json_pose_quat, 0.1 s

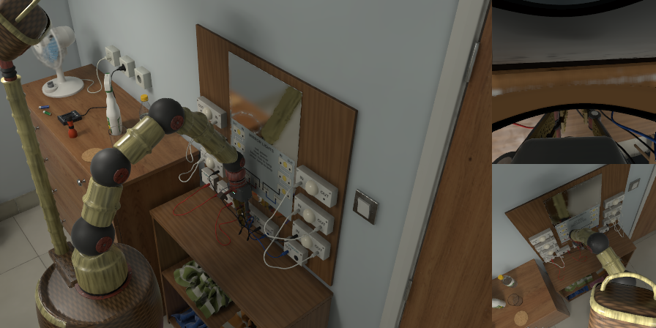R 631 12 84, 6 -20 -98, 0 -98 21, 22. Base. Camera -300 -1181 1513, 49 63 -60, 79 -62 0
{"arm": {"position": [0.631, 0.012, 0.084], "rotation": [0.103, 0.994, 0.001, 0.028], "gripper": 0.022}, "base": [0.000, 0.000, 0.000]}

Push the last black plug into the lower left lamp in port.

{"arm": {"position": [0.632, 0.012, 0.083], "rotation": [0.103, 0.994, 0.002, 0.029], "gripper": 0.000}}
